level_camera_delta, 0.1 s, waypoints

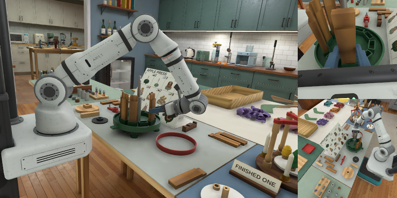R 45 306 923, -81 34 49, 52 1 85, 35. Base. Camera 428, 2 26 96, 100 -7 0

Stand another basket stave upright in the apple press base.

R500505500500500499490 B500500500
